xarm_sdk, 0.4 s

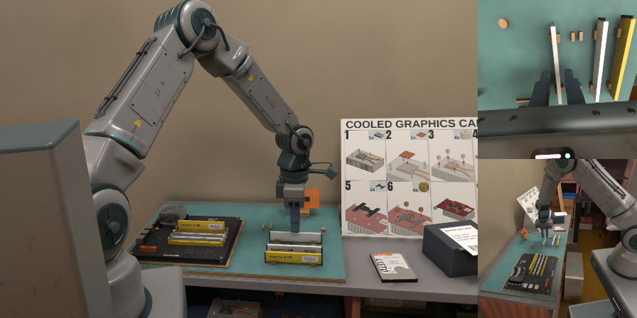R 391 -405 65, 0 1 -100, -95 31 0, 20. Base. Camera -496 -167 547, 94 -11 -31, -14 -99 -6
arm.set_servo_cartesian([390.7, -405.1, 64.6, 179.7, 0.2, -108.1])
arm.set_gripper_position(152)
base.move(0.0, 0.0, 0.0)

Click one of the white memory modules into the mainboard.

arm.set_servo_cartesian([391.1, -403.9, 45.9, 179.8, 0.2, -108.1])
base.move(0.1, 0.0, 0.0)
